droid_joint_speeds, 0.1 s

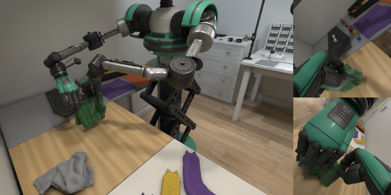R joints 71 35 -71 70 105 -69 -63, 548 -99 927, 0 3 -100, 2 100 3, 0, tips 16 45 121, 21 59 125, 4 60 124, -13 57 121, -28 59 109. L joints 66 19 -72 87 81 -64 -31, 446 -92 927, 0 1 -100, 1 100 1, 0, tips 16 -44 122, 21 -59 124, 4 -58 124, -12 -56 122, -28 -57 109. Torso joints 303. Base. Camera 772 616 1330, -59 -63 -50, -71 70 -5

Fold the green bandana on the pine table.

[0.02, -0.25, -0.03, -0.05, -0.12, 0.08, 0.19, 1.00, 0.000, 0.000, 0.000, 0.000, 0.000, 0.000, 0.000, 0.000, 0.000, 0.000, 0.000, 0.000, 0.000, 0.000, 0.000, -0.08, 0.34, 0.10, 0.24, 0.10, -0.06, -0.13, 0.99, 0.000, 0.000, 0.000, 0.000, 0.000, 0.000, 0.000, 0.000, 0.000, 0.000, 0.000, 0.000, 0.000, 0.000, 0.000, 0.000, 0.000, 0.000, 0.00]
